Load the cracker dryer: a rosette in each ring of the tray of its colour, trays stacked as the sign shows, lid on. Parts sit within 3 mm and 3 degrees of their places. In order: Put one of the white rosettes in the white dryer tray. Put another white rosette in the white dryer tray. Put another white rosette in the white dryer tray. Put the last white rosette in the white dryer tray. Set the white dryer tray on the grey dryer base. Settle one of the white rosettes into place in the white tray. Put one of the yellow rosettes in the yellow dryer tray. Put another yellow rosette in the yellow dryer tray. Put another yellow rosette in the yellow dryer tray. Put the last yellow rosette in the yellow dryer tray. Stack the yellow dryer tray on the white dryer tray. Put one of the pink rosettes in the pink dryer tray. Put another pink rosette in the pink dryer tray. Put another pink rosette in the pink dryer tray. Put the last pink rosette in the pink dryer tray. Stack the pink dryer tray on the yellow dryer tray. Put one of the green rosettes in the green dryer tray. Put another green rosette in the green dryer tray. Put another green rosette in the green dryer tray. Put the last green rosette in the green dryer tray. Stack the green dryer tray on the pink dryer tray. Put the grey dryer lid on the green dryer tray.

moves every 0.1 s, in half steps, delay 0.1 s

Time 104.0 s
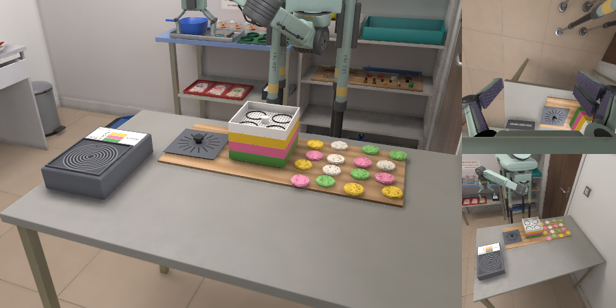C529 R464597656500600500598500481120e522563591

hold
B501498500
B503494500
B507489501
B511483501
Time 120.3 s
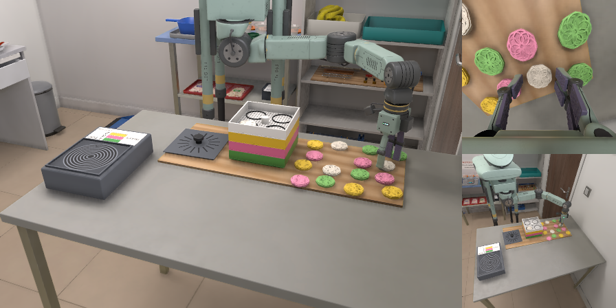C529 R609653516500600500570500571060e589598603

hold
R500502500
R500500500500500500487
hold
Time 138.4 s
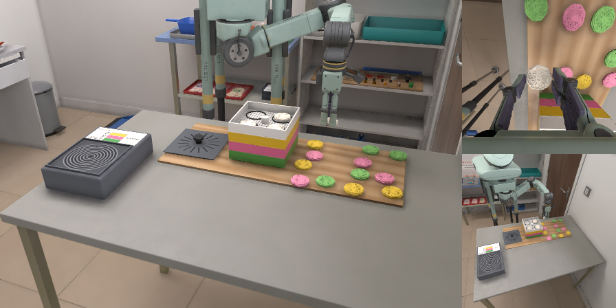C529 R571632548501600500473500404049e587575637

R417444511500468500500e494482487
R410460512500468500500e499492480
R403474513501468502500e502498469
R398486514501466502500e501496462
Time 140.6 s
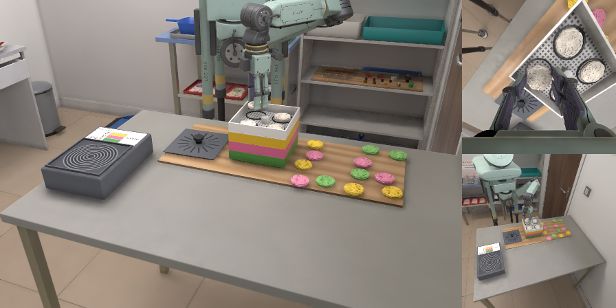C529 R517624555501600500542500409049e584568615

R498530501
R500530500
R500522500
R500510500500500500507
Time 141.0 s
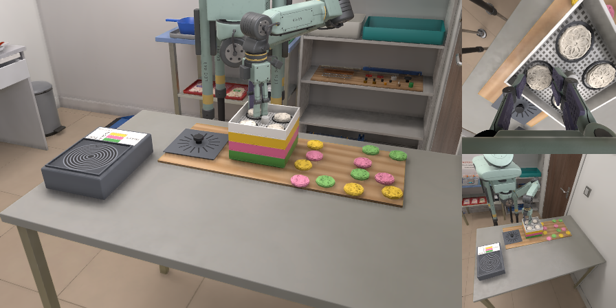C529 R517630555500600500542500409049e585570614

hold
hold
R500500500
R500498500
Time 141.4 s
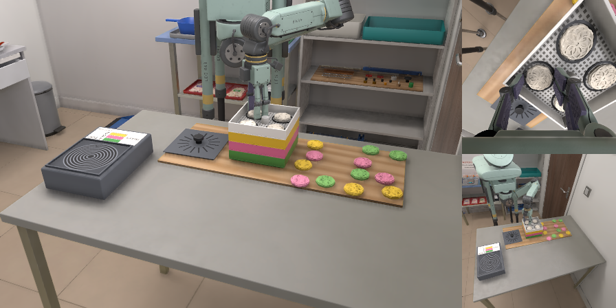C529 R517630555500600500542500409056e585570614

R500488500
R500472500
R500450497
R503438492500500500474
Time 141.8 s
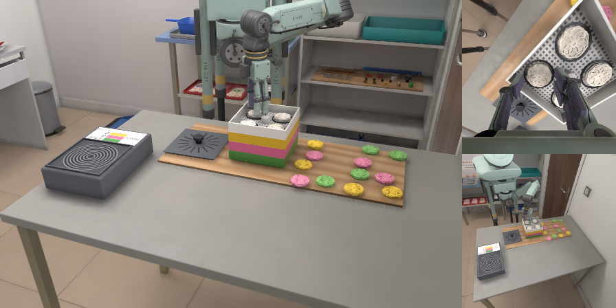C529 R517624554500600500542500409056e584568615

R515450468e495490488
R527470445e498500473
R529502438
R523524451
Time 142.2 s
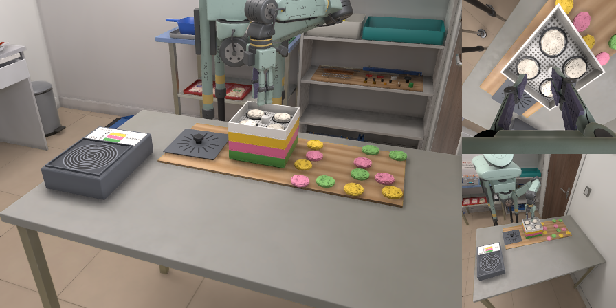C529 R521618545500600500542500409037e583567610

R514528470
R505522488
R502514496
hold
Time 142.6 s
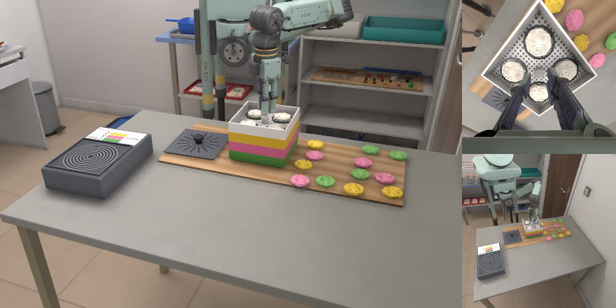C529 R523622541500600500542500409030e583568608

R500502500
hold
hold
R501506502
R501514502
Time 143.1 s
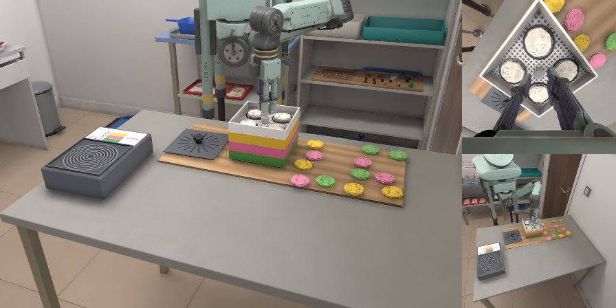C529 R523623541500600500542500409030e583569608

R500524500
R500530500
R500526500
R500518500
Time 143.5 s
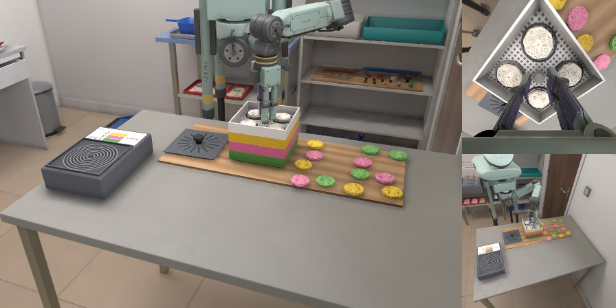C529 R523629541500600500542500409030e584571608

R500510500
R500506500
hold
hold
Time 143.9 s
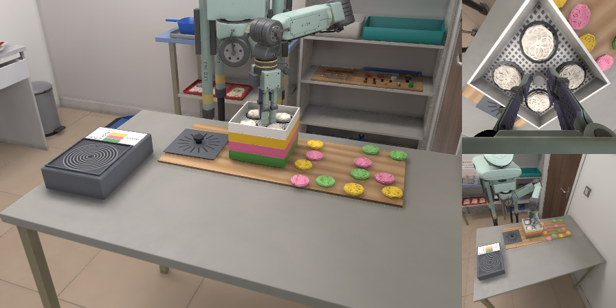C529 R523630541500600500542500409030e584571608

R500500500500500500486
hold
hold
hold
hold
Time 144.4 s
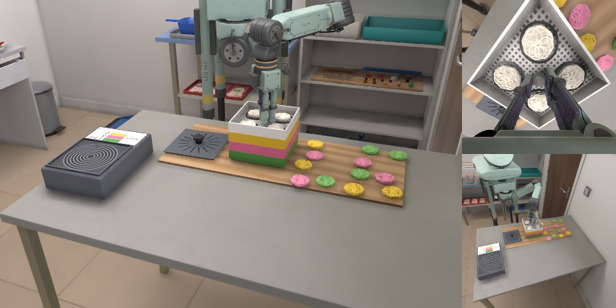C529 R523630541500600500542500409021e584571608

hold
R500498500
R500494500
R498488501
R493476498
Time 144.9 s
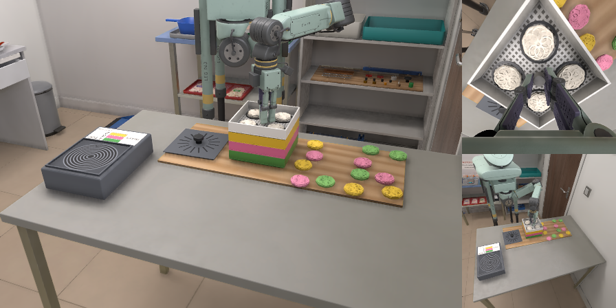C529 R523630541500600500542500409020e584571608

R483468496500502500500
R461470489500510500500
R437476483500522500500e480492443
R425488480500530500500
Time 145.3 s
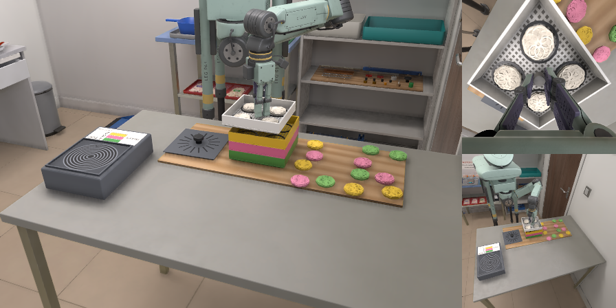C529 R515623539501600500534500406020e580568601

R423496482500534500500
R422500480498538501500
R425502480500538503500
R425504480501538502500
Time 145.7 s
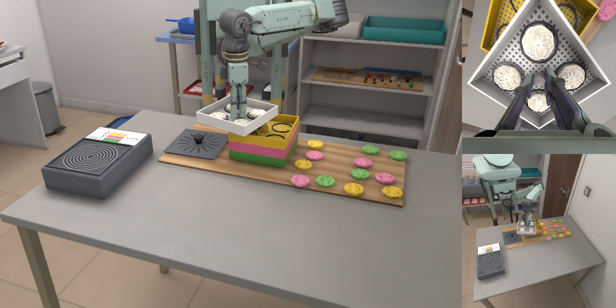C529 R499623535500600500508500400020e573567586

R422504480500538500500
R424504479498538501500e454508431
R425504480498538501500e451512434
R425504480498536501500e448510440
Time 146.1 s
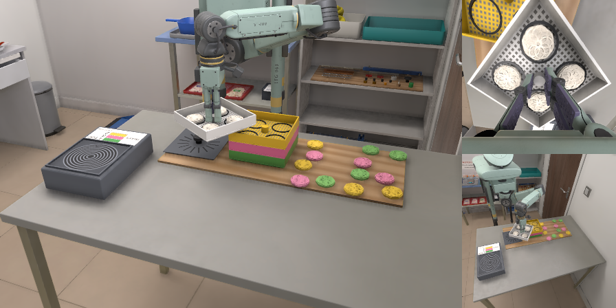C529 R483624531500600500480501402020e563568571

R422504480500538500500e443508441
R425504480500538500500e440510443
R423504482498538501500
R423504482498538501500
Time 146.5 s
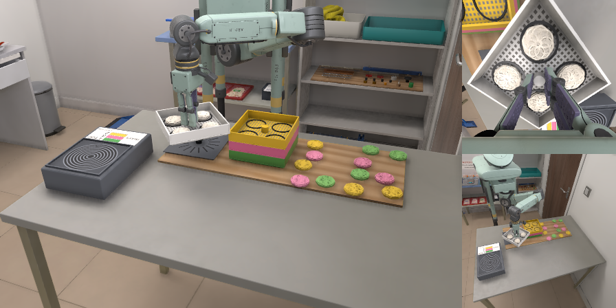C529 R466626526501600501453501412020e550571558

R422502480498538501500
R424504479498538501500
R424506479498538501500
R422506480500538500500
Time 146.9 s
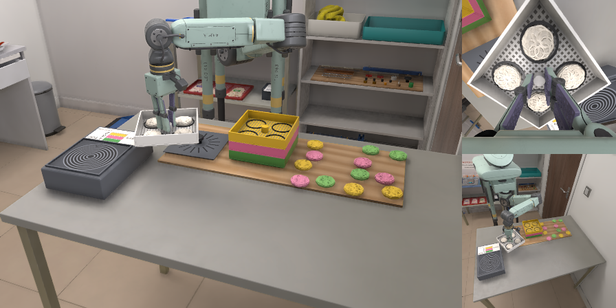C529 R452626523500600500433500426020e539572551

R426508482500536500500
R436510484498534501500
R447512485498532501500
R468514491498524501500
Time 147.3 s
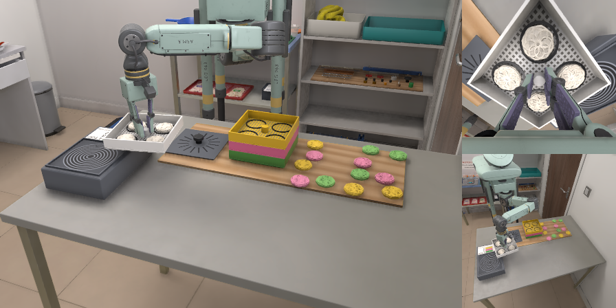C529 R436629518501600500414501449020e522576544

R486514496498516501500
R497508500
hold
R500500500
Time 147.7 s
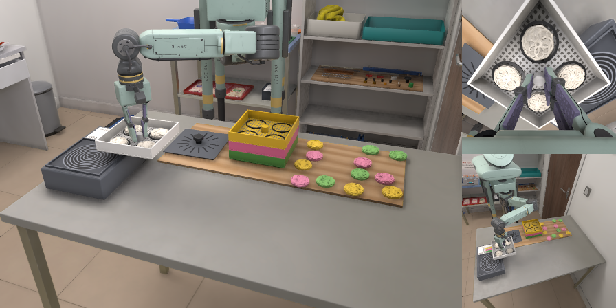C529 R434631518500600500411500455020e520577543

hold
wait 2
R490498498
R476498494
R457500490
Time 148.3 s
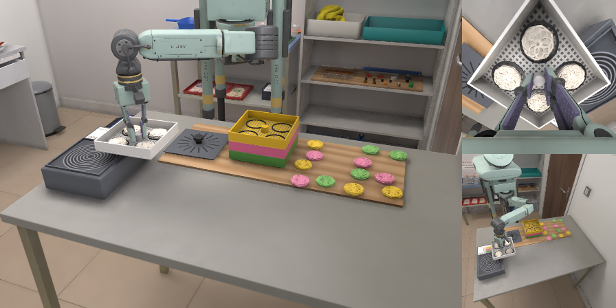C529 R431631517500600500411500455020e518577542

R440500486
R428498481500500500500
R424498479
R422500480500500500500
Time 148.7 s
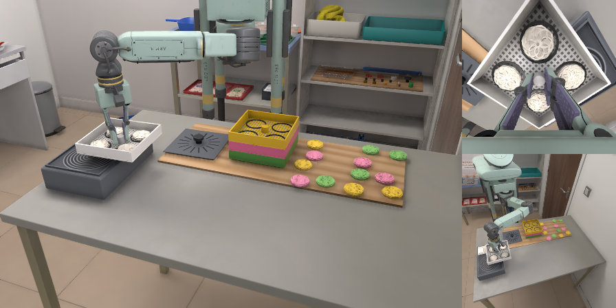C529 R417631514501600501411501455020e503578540

R422500480
R435500483499500498500
R449502486
R467508492500500497500
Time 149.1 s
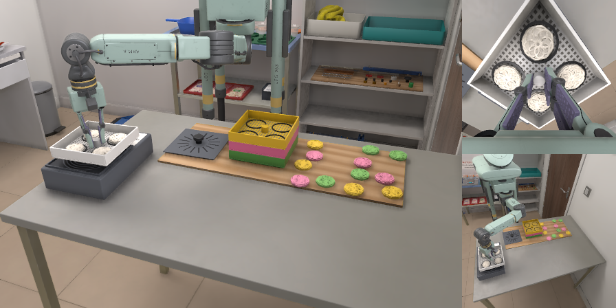C529 R403631510502600501411502455020e486580541

R483512496
R493510498500500497500
R497508500500500497500
R499508498
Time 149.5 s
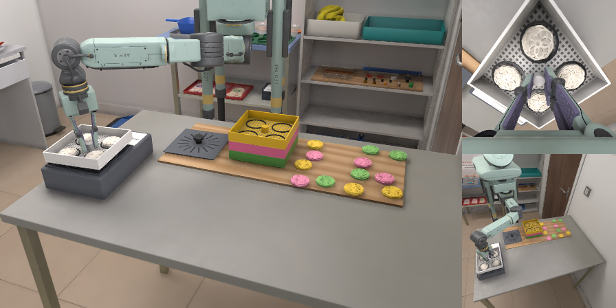C529 R401634509504600501411504455020e482581542

R500506497
R497504497
R493502498
R494502500500500503500
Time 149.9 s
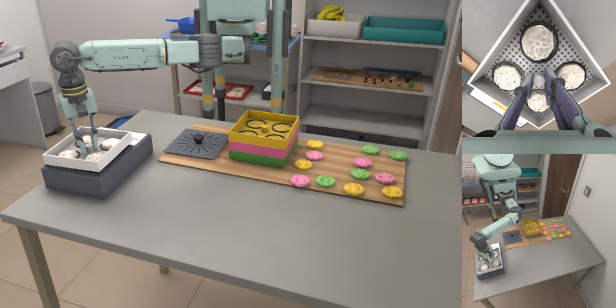C529 R400635509504600502411504455020e481582542

R498504501498500504500
R503504500497500505500
R504506502497500505500
R504504502
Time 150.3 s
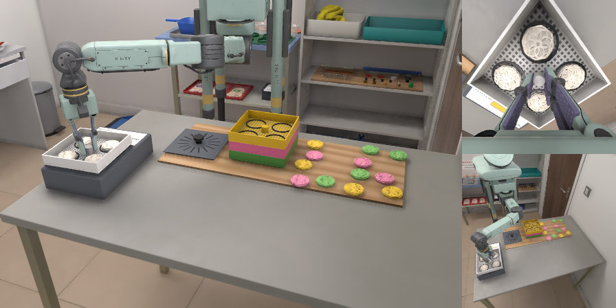C529 R400636509501600500411501455020e483582541

R504504502
hold
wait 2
R501502502500500500510
hold
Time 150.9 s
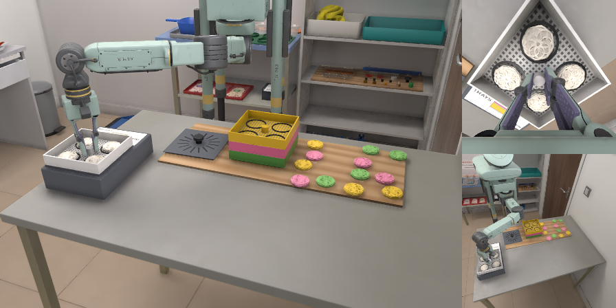C529 R400637509500600499411500455020e485582541

hold
hold
hold
hold
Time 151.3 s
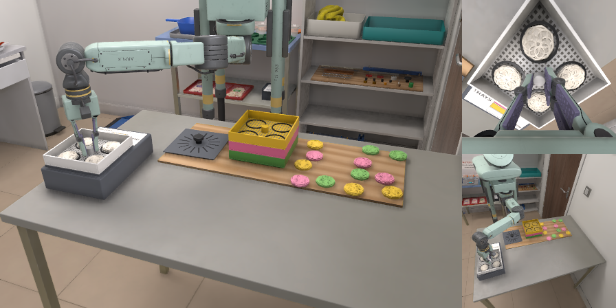C529 R401637509500600499411500455022e485582541

R500500500
hold
R500496500
R500492500
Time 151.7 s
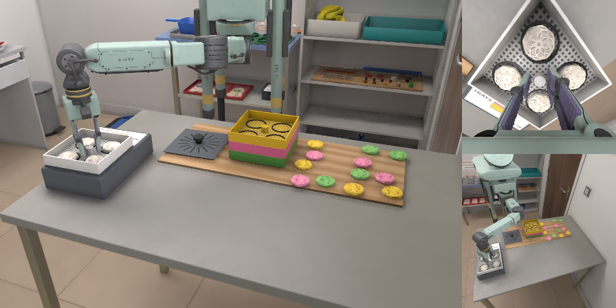C529 R401637509500600499411500455031e485582541

R500486500
R500484500
R500484500
R499484498
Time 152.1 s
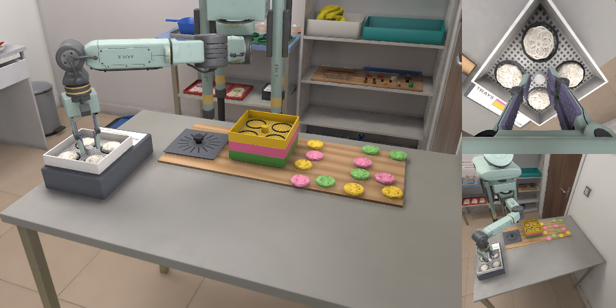C529 R401634509500600499411500455031e485581541

R499482498500506500526
R500482500500518500500
R502484499500528500500
R502484496500534500500
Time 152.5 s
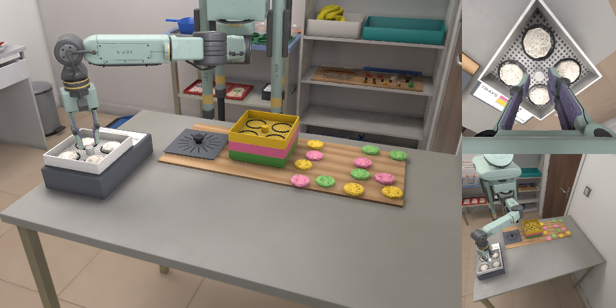C529 R401630509500600499407500463039e484579542

R503484495500536500500
R503486495500538500500
R505488490500540500500
R505490488502540499500
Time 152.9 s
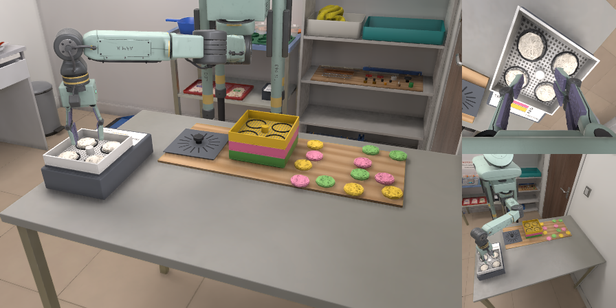C529 R401627508500600500401500489057e484579542

R505492488502538499500
R507494486500538500500
R507496486500540500500
R508496485500538500500
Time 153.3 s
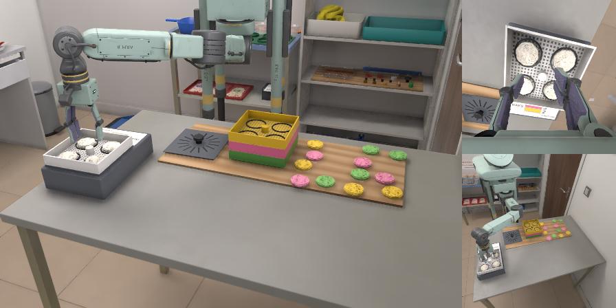C529 R403626505500600500402500518057e484579542

R505498485500538500500
R508500485500538500500
R507500486500538500500
R507500483500540500500
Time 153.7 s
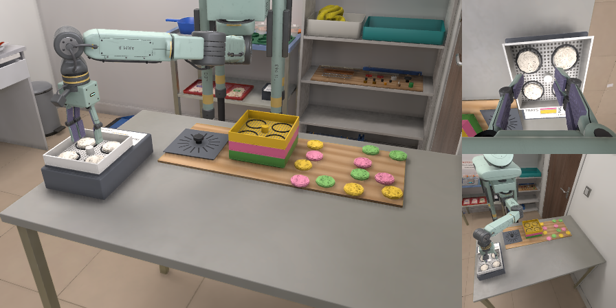C529 R404625502500600500411500545057e484580542

R507500483500540500500
R508502485500540500500
R507504486498538501500
R507506486498538501500
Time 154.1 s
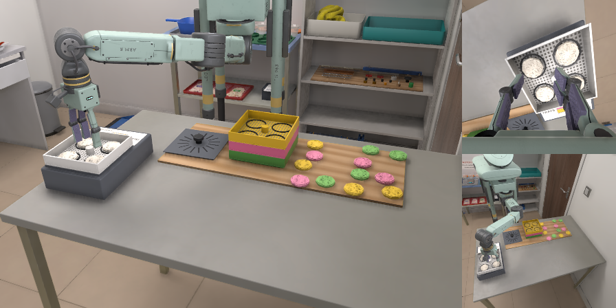C529 R406626499500600500428500569057e484581541

R507508486500536500500
R505510488500534500500
R503510492500528500500
R502510496500520500500
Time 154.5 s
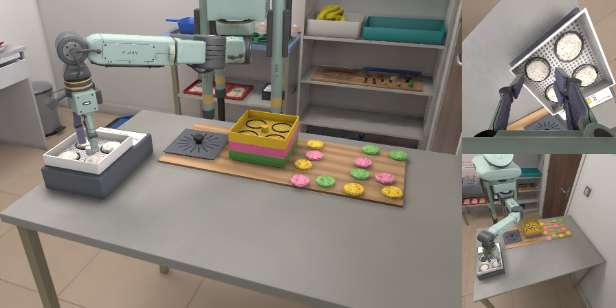C529 R407627496500600500446500584057e484582541

R500506500500512500500
hold
hold
R500500500
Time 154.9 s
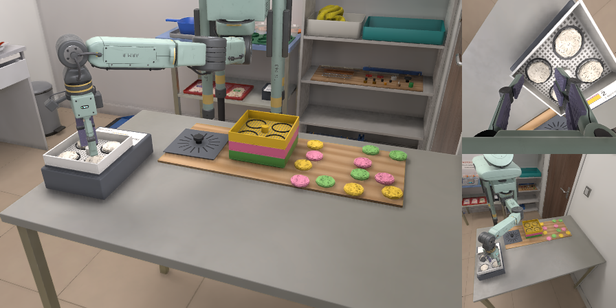C529 R407628496500600500455500589057e484583541

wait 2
R503508500500502500500
R504518502500504500500
R504528502500504500500
R502534499500506500500
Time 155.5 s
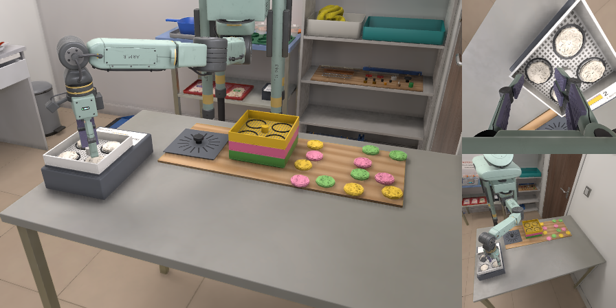C529 R408631496500600500457500590057e485585540

R500532500
R500524500
R500512500500502500500
R500506500
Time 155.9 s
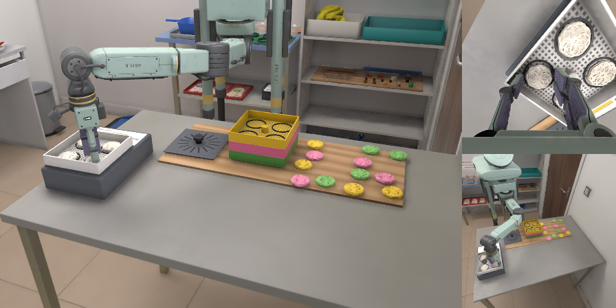C529 R408636496500600500459500591057e486587540

hold
R500502500
R500500500500500500491
hold
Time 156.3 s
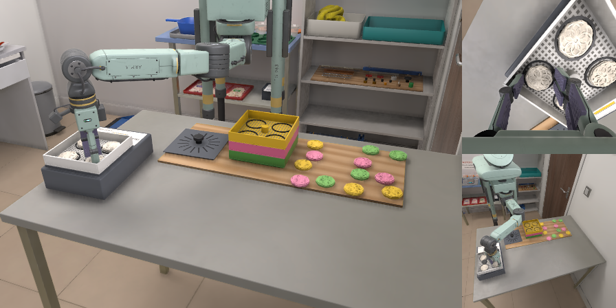C529 R408637496500600500460500592057e486587540

hold
hold
hold
R500492500
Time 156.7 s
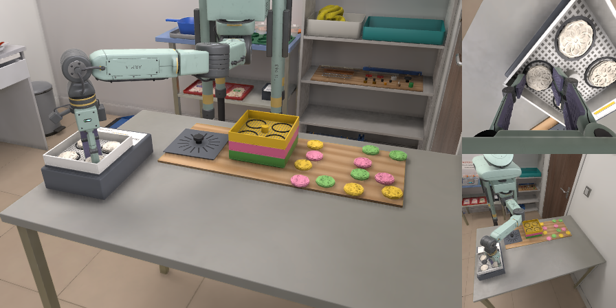C529 R408637496500600500460500592049e486587540

R500482500
R500468500
R500462500
R500468500
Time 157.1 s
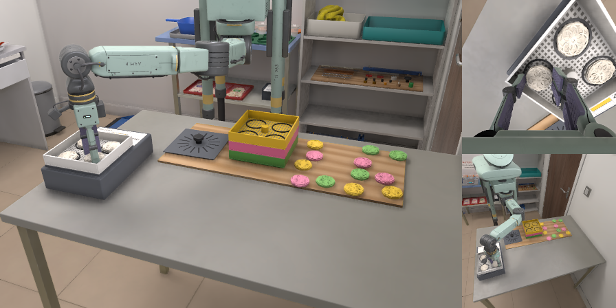C529 R408633496500600500460500592049e485584540

R498480501
R500490500
hold
hold
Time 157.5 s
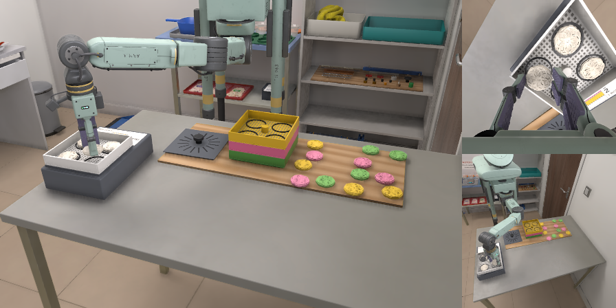C529 R408629496500600500460500592049e485583541

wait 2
R497508500500496500500
R497518500500492500500
R497528500500492500500
R500532500
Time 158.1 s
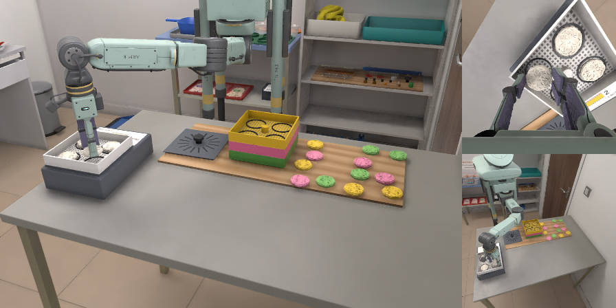C529 R407631496500600500457500590049e485585540

R500530500500498500500
R500522500
R500514500
R500508500500500500507
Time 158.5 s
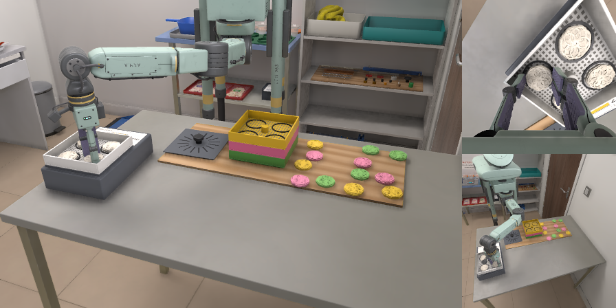C529 R407637496500600500455500589049e485587540

hold
hold
hold
hold
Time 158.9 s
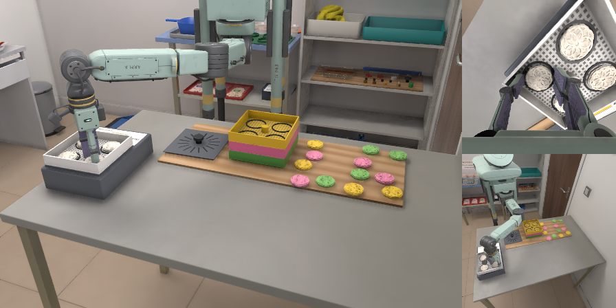C529 R407637496500600500455500589056e485587540

hold
R500486500
R500470500
R506448500
R518432500500502500504
